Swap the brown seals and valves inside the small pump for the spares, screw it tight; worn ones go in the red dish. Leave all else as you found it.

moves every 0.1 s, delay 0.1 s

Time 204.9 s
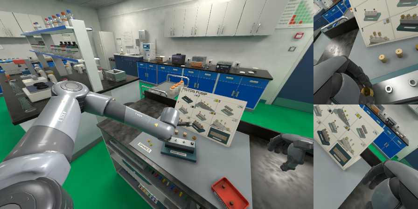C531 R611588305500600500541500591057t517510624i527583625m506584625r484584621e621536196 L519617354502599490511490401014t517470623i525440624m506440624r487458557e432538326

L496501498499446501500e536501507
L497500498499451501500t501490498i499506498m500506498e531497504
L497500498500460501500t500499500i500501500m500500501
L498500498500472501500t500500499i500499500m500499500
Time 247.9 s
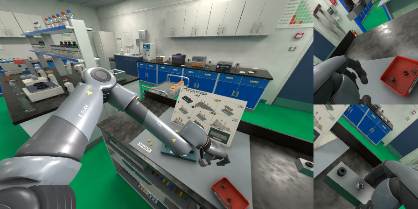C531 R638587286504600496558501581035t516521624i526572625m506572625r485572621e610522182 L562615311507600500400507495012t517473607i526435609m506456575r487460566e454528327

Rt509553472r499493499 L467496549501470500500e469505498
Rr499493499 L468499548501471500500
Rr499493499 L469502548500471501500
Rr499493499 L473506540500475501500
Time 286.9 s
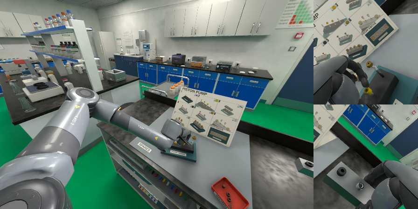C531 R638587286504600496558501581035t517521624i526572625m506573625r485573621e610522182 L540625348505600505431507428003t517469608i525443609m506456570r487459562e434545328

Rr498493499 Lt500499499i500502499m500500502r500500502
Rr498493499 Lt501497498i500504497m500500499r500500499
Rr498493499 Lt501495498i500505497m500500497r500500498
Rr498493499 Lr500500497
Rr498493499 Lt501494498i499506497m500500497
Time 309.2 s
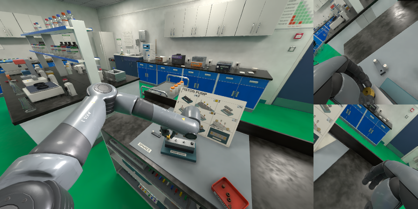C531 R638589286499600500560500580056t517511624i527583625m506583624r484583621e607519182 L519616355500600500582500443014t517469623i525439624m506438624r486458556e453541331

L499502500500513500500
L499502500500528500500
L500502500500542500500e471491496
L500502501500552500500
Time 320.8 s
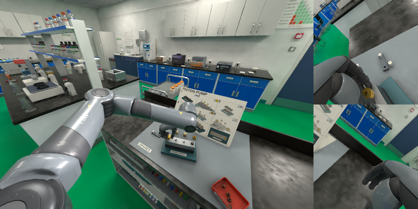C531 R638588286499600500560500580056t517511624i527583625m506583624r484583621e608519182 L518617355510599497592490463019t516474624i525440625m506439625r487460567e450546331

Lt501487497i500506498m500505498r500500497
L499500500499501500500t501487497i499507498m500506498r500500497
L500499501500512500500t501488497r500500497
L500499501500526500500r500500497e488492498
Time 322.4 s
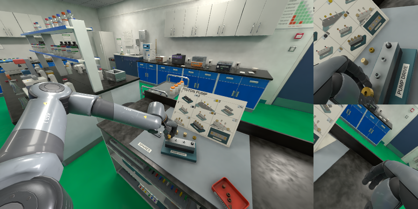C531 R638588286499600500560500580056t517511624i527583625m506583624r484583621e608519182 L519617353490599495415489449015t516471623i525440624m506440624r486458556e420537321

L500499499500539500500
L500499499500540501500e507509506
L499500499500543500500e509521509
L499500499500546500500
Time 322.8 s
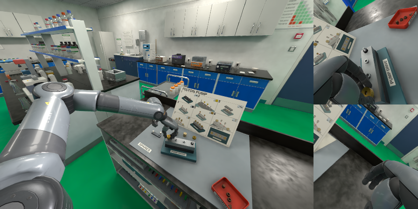C531 R638588286499600500560500580056t517511624i527583625m506583624r484583621e607519182 L519617353489599501401489507015t516471623i525440624m506440624r486458556e422537322

L498500498500550501500
L498500498500553501500
L498500499500554501500e534512512
L497500499500555501500
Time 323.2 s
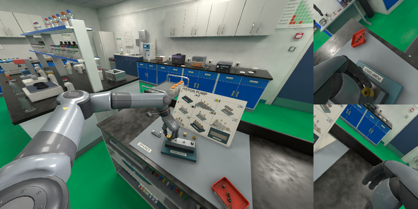C531 R638588286499600500560500580056t517511624i527583625m506583624r484583621e607519181 L518617353493599508432490573015t516471623i525440624m506440624r486458556e430546327

L497500499501555501500
L497500500501551501500t501489497i500506498m500506498e534504506
L498500500500542501500t500497500i500501500m500501500
L498500500500530501500t500501500i500499500m500499500
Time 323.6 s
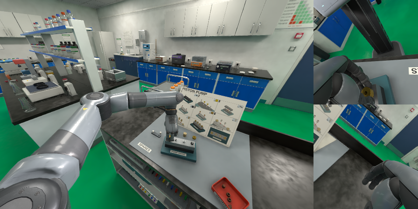C531 R638588286499600500560500580056t517511624i527583625m506583624r484583621e607519181 L518617354501599511504489599015t516471624i525440624m506440625r486458556e445550331

L499500500501516500500t500501500i500498500m500498500
Lt500501500i500498500m500498500
Lt500501500i500497500m500498500
Lt500504499i501494500m500493499r500501503
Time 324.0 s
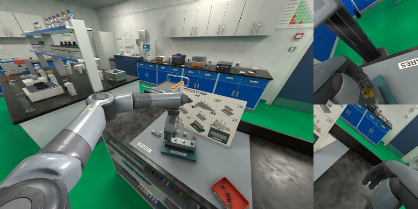C531 R638588286499600500560500580056t517511624i527583625m506583624r484583621e608519182 L518617354503599511524489596020t516474624i525438625m506437625r486458556e450550331

Li501494500m500494500r500501505
L500500500500489500500t501501500r500501505
L500500500500475500500r500501506
L500499500499462500500r500501505e478496497
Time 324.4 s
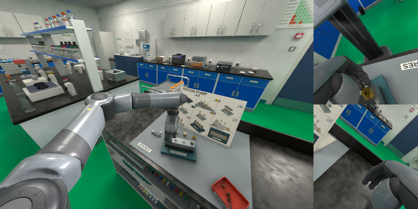C531 R638588286499600500560500580056t517511624i527583625m506583624r484583621e607519182 L518617354501599511512489599029t516477623i525432624m506431625r487459561e449550331

L501498499499452500500t500499500r500501504
L501497500500447500500e464489492
L502497500500446499500r500500501
L502497500500446499500
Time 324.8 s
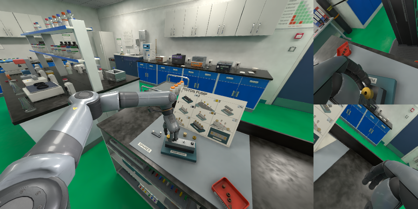C531 R638588286499600500560500580056t517511624i527583625m506583624r484583621e608519182 L518617353493599509444488582028t517476624i525431625m506431625r487460566e437548329

L501498500500447499500e467484486
L502499501500449499500
L502499501500454498500e482479488
L501499501500457499500
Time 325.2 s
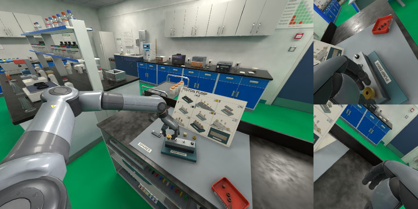C531 R638588286499600500560500580056t517511624i527583625m506583624r484583621e608519182 L519616353489599503404488527028t517476624i525431625m506431625r487460566e424542324

L501499501500459499500
L501500500500460499500
L500500500500459499500e493510498
L500500501500456500500
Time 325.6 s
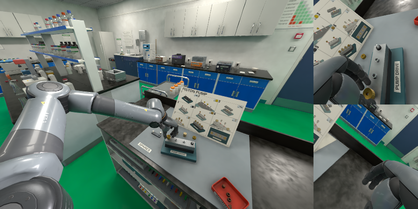C531 R638588286499600500560500580056t517511624i527583625m506583624r484583621e608519182 L519616353490599496410489458028t517476624i525431625m506431625r487460566e419536321

L499501501500453500500
L500500501500449500500
L500500502500447500500
L499500502500446500500e531504514
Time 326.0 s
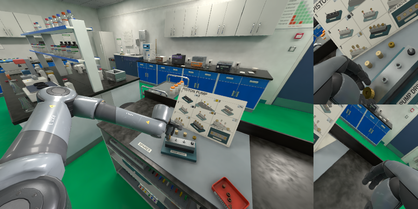C531 R638588286499600500560500580056t517511624i527583625m506583624r484583621e608519182 L519615354496599490462489408028t517476624i525431625m506431625r487460566e421541323

L498501501500446500500
L498501501500446500500e536504512
L498503500499446501500t500496500i500503500m500504500
L498503499499446501500t500495500i500504500m500505500
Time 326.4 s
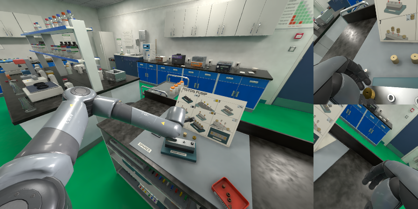C531 R638588286499600500560500580056t517511624i527583625m506583624r484583621e608519182 L519616355504599490531490405028t517476624i525431625m506431625r487460566e434544328

L499503498499449501500t500495500i500504500m500505500e532508506
L499502499499458501500t500501500i500505500m500505500
L499500499499470501500i500505500m500505500e519500502
L499500499499484500500t501501500i500505500m500505500
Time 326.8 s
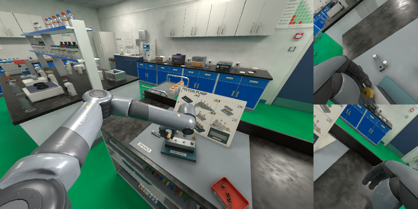C531 R638588286499600500560500580056t517511624i527583625m506583624r484583621e607519182 L518617355510599496589490455020t516474624i525437625m506438625r487460566e447547331

Li500505500m500500499
Lt500496500i500501500m500502499
Lt501489498i500503499m500505498r500500499
L501500500500505500500t501488497i500503498r500500497
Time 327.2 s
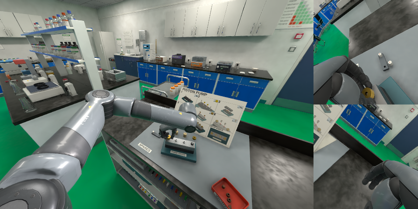C531 R638589286499600500560500580056t517511624i527583625m506583624r484583621e608519182 L518618355510599496592489463019t517475624i525440625m506439625r487460566e450547331

L500500500500517500500i500504498m500505498
L500500500500531500500t500489497i500506498m500506497r500500497e487493498
L501500501501544500500t500488497m500507497r500500497
L502499501501552500500t500487496i499507498m500507497r500500497
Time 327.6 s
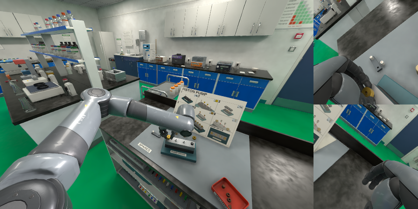C531 R638589286499600500560500580056t517511624i527583625m506583624r484583621e608519182 L518617355508599493575490435016t517472623i525440624m506440624r487460563e446545330

L502499500500553500500t501485496i499508498m500508497r500500497e467492492
L502500499500553500500t501483495i499508497m500509496r500500497
L502499499500554500500e464494488
L502499498500554499500r500499498
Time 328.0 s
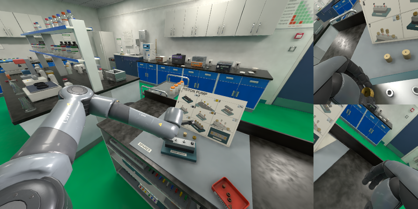C531 R638588286499600500560500580056t517511624i527583625m506583624r484583621e607519181 L519617354500599490505490401015t517472623i525440624m506440624r487460559e433542327

L501500498500554499500
L501499498500552499500e479492488
L501499498500548500500r500499499
L501499498500546499500e497487495
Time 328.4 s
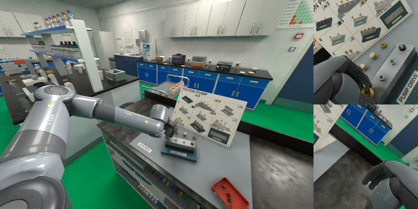C531 R638588286499600500560500580056t517511624i527583625m506583624r484583621e608519181 L520617354492599493432489428015t517471623i525440624m506440624r487459557e421540322

L501499498500543499500
L500499499500540500500
L500499499501538500500
L499500499501541500500e507515507
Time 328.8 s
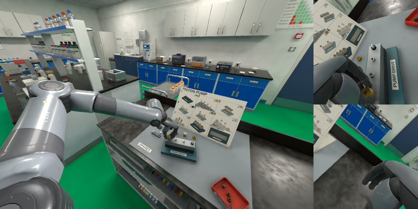C531 R638588286499600500560500580056t517511624i527583625m506583624r484583621e608519182 L519618353489599498402489482015t517472623i525440624m506440624r487458557e420536321

L499500499500544501500
L498500499500547501500
L498500499500551501500
L498500499500554501500
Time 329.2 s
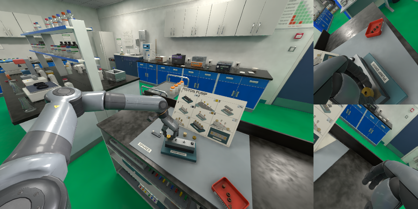C531 R638588286499600500560500580056t517511624i527583625m506583624r484583621e608519182 L519617353491599506413489548015t517471623i525440624m506440624r487458557e425543325

L497500499500554501500
L497500500500555501500e538509510
L498500500500555501500t500484495r500499500
L498500500501548502500t500492498i500504499m500504498
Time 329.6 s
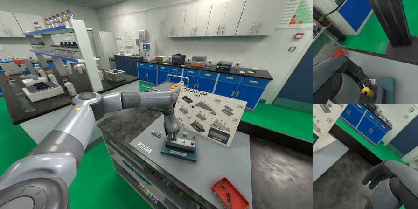C531 R638588286500600500560500580056t517511624i527583625m506583624r484583621e607519181 L518618353499599510475490596015t517472623i525440624m506440624r487458557e439549330

L498500500501538502500t500501500i500499500m500499500r500501500
L499500501501524501500r500501500
L499500500500511501500t500501500i500498500m500498500e507499500
L499500500t500501500i500498500m500498500
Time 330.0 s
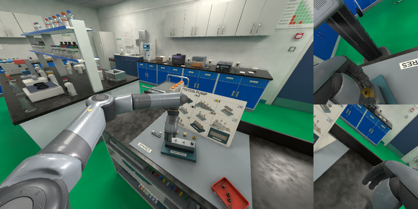C531 R638588286499600500560500580056t517511624i527583625m506583624r484583621e607519182 L518617354503599510523489597019t517474624i525438624m506439624r487458557e449552331

Lt500503500i500497500m500497500
Lt500504500i501494500m500494500r500501504
L500500500501496500500t499502500r500501505
L500500500501484500500t500499500m500496500r500501505
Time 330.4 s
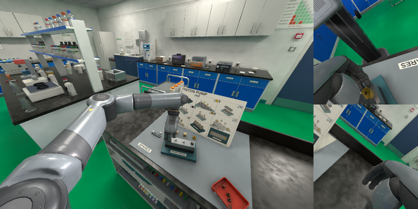C531 R638589286499600500560500580056t517511624i527583625m506583624r484583621e608519182 L518618354503599510523490597027t517477624i525434624m506434624r487459559e450551331

L500500499500470500500t500498500i500498500r500500506e484497499
L500499499499457500500r500500505
L501497500499449500500
L501496500500446499500e463490492
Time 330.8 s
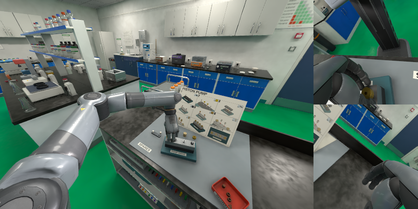C531 R638588286499600500560500580056t517511624i527583625m506583624r484583621e607519182 L518617353497599510473489596028t517475624i526431624m506431624r487459566e443550330

L501496500500447499500e463485489
L501498501500446499500e465484487
L502499501500447499500
L502499501500451499500e477481487
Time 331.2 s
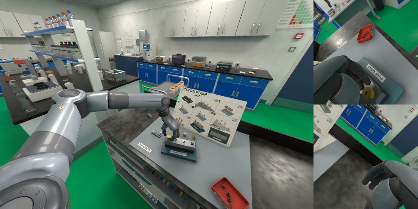C531 R638588286499600500560500580056t517511624i527583625m506583624r484583621e608519182 L519617353490599505412488546028t517475624i526431624m506431624r487459566e428545326

L502499501500455499500
L501499501500458499500
L501499500500460499500
L501499500500461499500
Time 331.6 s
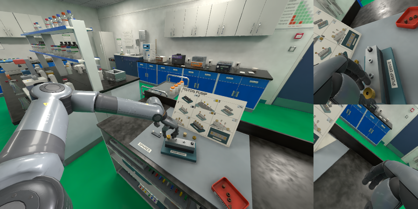C531 R638588286499600500560500580056t517511624i527583625m506583624r484583621e607519182 L519616354489599498403489480028t517475624i526431624m506431624r487459566e420538322

L500500500500458500500e494509499
L499501501500455500500
L500501502500451500500
L500500502500448500500
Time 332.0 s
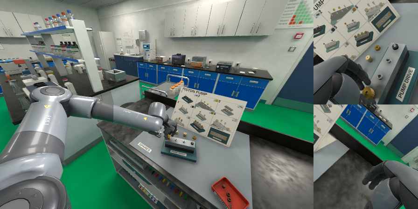C531 R638588286499600500560500580056t517511624i527583625m506583624r484583621e608519182 L519616354493599492435489425028t517475624i526431624m506431624r487459566e419540321

L500500501500446500500e526504513
L499499501500446500500
L498500501500446500500
L498502500500446500500t500499500i500499500e538507512
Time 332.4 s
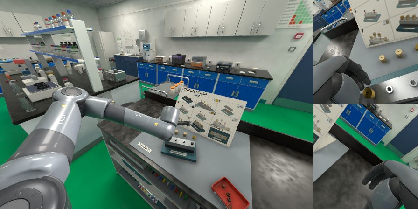C531 R638588286499600500560500580056t517511624i527583625m506583624r484583621e607519182 L519616354502599490509489401028t517475624i526431624m506431624r487459566e428543326

L498504500499446501500t500495500i500504500m500505500
L498503500499446501500i500504500e536507507
L499503499499452501500t499500500m500505500
L499500499499462501500t500501500i500504500m500505500e522497502
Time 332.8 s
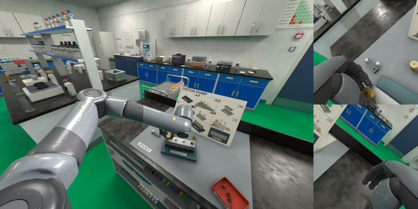C531 R638587286499600500560500580056t517511624i527583625m506583624r484583621e607518182 L518616355509599494578489438022t517473624i525434624m506435624r487459566e443545330

L499499499499476500500m500505500
L499499499500490500500i500504500m500505500e506493500
L500501499i500504501m500499500
Lm500498500
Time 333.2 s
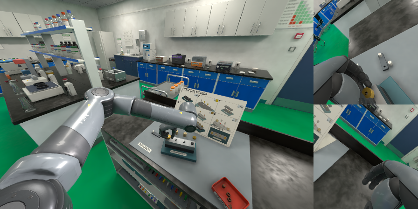C531 R638588286499600500560500580056t517511624i527583625m506583624r484583621e608519182 L518617355510599497593489464020t517475624i525438624m506440625r487459566e450545331

Lt500497499i500500499m500502499
Lt502480494i499508496m500511496r500500499
L500500500500503500500t503469489i499515494m500516493r500500497
L501500500500514500500t504467487i499516494m500516492
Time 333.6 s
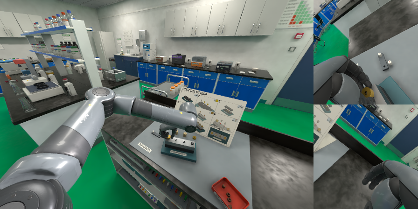C531 R638588286499600500560500580056t517511624i527583625m506583624r484583621e607519182 L518617355510599496592490463016t517472623i525439624m506441624r487459566e450545331

L501499501500527500500r500500497
L501499501500539500500i499516494r500500497
L502500501500547500500e472491495
L502499501500550499500t503467486i499517493m500516492r500500497
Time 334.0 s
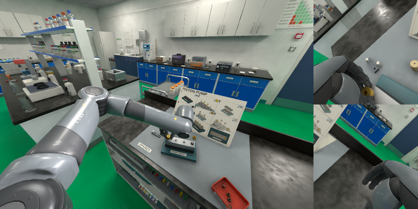C531 R638588286499600500560500580056t517511624i527583625m506583624r484583621e607519182 L518617355507599493572490432014t517471623i525439624m506441624r487459562e445544330

L503499501500551499500t504463483i498519492m500518490
L503499500500551500500t505460480i498521491m500520489r500499497e467494490
L503499499501551500500t506458478i498522490m500521488
L502499499501552499500r500499498
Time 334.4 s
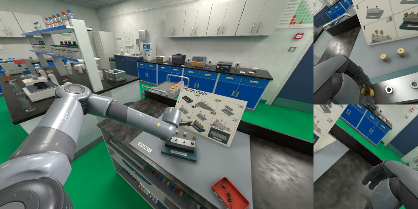C531 R638588286499600500560500580056t517511624i527583625m506583624r484583621e608519182 L519617354499599490495489401013t517470623i525440624m506441624r487459558e431541327

L502499499500551499500r500499499e473494487
L502499499500546500500
L502499499500541500500
L502499499500535499500
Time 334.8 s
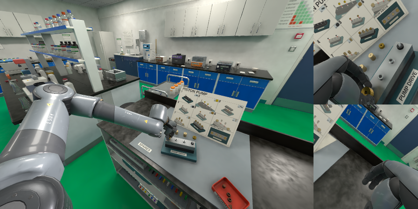C531 R638588286499600500560500580056t517511624i527583625m506583624r484583621e608519182 L520617354492599493430490429013t517470623i525440624m506442624r486458557e421539322

L502498499500530499500
L502498499500527500500e503492500
L502499499500527500500
L502499499500527500500
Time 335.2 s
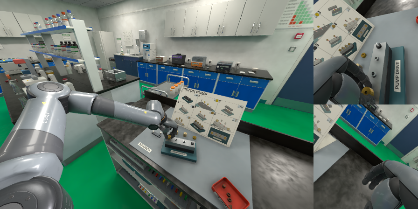C531 R638588286500600500560500580056t517511624i527583625m506583624r484583621e608519181 L519618353490599497406490468013t518470623i525440624m506442624r486458557e419537320

L501499499500527501500
L501499499500528501500
L501499499499528501500
L501499498499527500500
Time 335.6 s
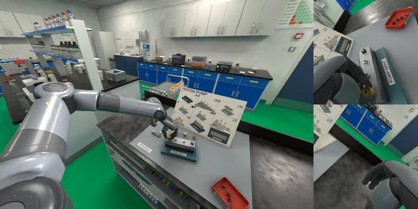C531 R638588286499600500560500580056t517511624i527583625m506583624r484583621e608519182 L519618353490599502401490509012t519470623i525440624m506442624r486458557e422538322

L501499498500527500500t502459478e512507507
L500499498500528501500
L500499498499528501500
L500499498499528501500
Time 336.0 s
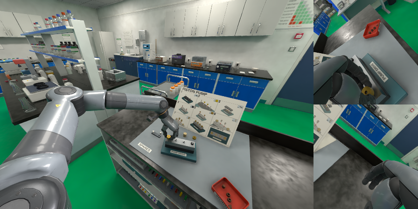C531 R638588286499600500560500580056t517511624i527583625m506583624r484583621e608519182 L519618353492599506413490548012t519470623i525440624m506442624r486458557e426542325

L499500498500528501500
L499500498500528501500e520505507
L499500498500528501500
L499500498500528501500
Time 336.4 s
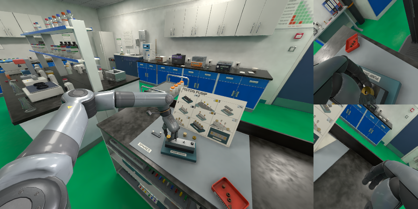C531 R638588286499600500560500580056t517511624i527583625m506583624r484583621e608519182 L518618353494599509440490579012t519470623i525440624m506442624r486458557e433546328

L499500499500528501500
L498500499500528501500e520504504
L498500499500526501500
L498499499500519501500t501459479
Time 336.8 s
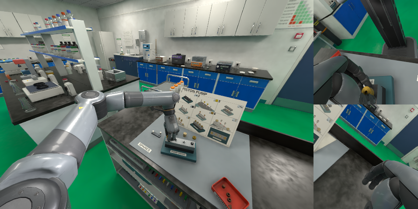C531 R638588286499600500560500580056t517511624i527583625m506583624r484583621e607519182 L518618354498599510477490597012t519469623i525440624m506443624r486458557e442548330

L498499499501513500500
L498500499501510500500
L498499499500509501500
L498499499500510501500
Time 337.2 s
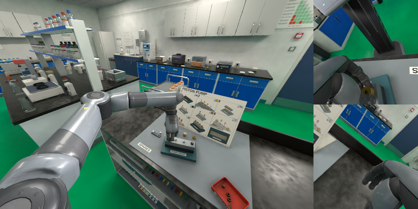C531 R638588286499600500560500580056t517511624i527583625m506583624r484583621e607519181 L518618354500599510495490599012t520469623i525440624m506443624r486458557e446549331

L500500500500499500500
Lt499459479
hold
hold
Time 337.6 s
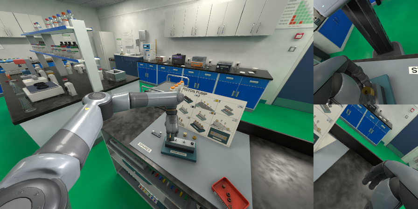C531 R638588286499600500560500580056t517511624i527583625m506583624r484583621e608519182 L519618354500600510497490599012t519470623i525439624m506443624r486458557e447550331

hold
L498499499501493500500t499466485i499518493m500516491
L498499498501486500500t499486496i500507498m500506497
R499499499 L498499499501490500500t501500500i500499500m500501500
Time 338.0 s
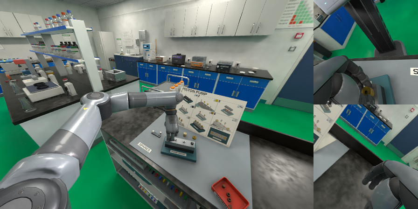C531 R638588286499600500560500580056t517511624i527583625m506583624r484583621e607519182 L518618354499599510489490599013t517470623i525440624m506442624r486458557e445549331

L498499499t502500500i500498500m500499500
Lt502501500i500498500
Lt501501499i500498500m500499499
Lt500503499i500495500m500495499r500500501
